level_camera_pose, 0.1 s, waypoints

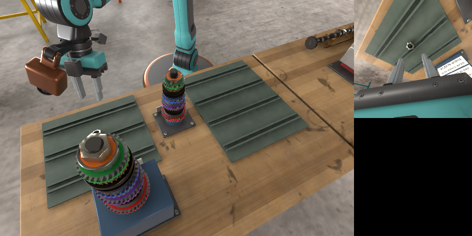R -240 404 363, -4 96 -27, 99 0 -15, 41. Camera 559, 1 82 58, 100 -1 0
R440601341496596473599500485041

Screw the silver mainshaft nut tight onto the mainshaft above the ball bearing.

R435610337507595469598500521041
